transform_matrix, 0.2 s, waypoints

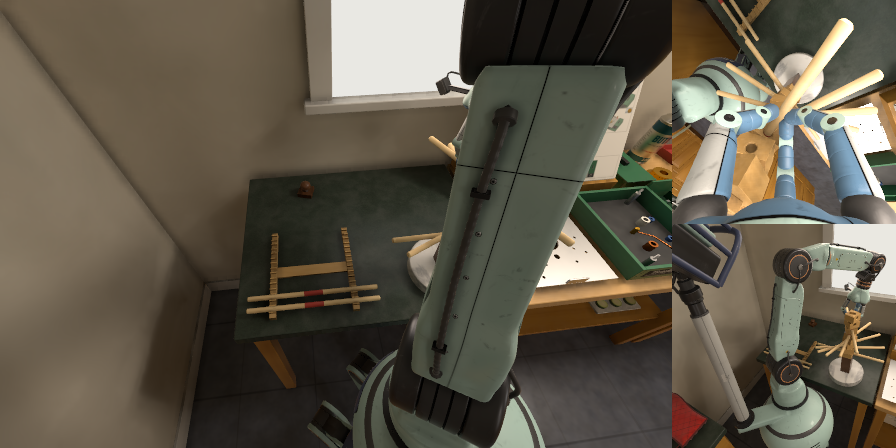R 98 -360 322, -4 27 -96, -38 -90 -24, 5, tips 0 -15 145, 6 6 142, -5 6 143. Base. Head -52 51. Camera 22 150 682, 39 -49 -78, -79 -62 0
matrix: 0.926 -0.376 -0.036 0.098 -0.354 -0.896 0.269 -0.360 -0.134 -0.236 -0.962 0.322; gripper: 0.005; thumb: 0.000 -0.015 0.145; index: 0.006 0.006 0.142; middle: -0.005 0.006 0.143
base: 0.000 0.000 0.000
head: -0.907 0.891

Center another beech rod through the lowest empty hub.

matrix: 0.926 -0.376 -0.037 0.098 -0.353 -0.896 0.269 -0.360 -0.135 -0.236 -0.962 0.322; gripper: 0.017; thumb: 0.000 -0.020 0.146; index: 0.017 0.010 0.146; middle: -0.017 0.009 0.147
